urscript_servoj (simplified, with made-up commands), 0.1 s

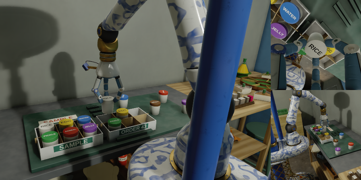R joints -27 17 -15 112 6 52 84, 455 101 144, 0 0 -100, 26 -97 0, 46, tips 0 -31 147, 26 15 146, -27 15 146. Torso joints 513. Base. Camera -250 398 453, 81 -48 -34, -50 -87 4
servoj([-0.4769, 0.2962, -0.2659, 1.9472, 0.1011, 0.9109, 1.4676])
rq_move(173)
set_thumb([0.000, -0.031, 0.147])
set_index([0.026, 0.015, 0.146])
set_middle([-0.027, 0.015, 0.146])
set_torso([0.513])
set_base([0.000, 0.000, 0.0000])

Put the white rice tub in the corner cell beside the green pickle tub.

servoj([-0.4678, 0.3013, -0.2607, 1.9626, 0.1125, 0.8870, 1.4464])
rq_move(200)
set_thumb([0.000, -0.026, 0.145])
set_index([0.021, 0.012, 0.144])
set_middle([-0.021, 0.012, 0.144])
